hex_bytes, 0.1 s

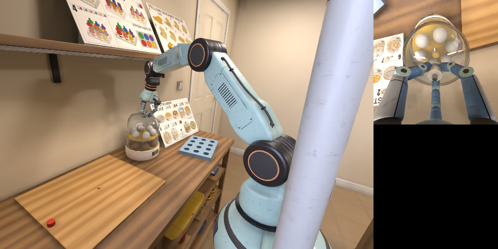R -206 285 909, -20 97 15, -96 -16 -23, 21, tips 0 -19 147, 15 9 146, -17 10 146. Base. Camera 540, 3 34 94, 100 -8 0

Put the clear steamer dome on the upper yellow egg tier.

7F080A8388468417F8F47800800800800800800800800800800800800
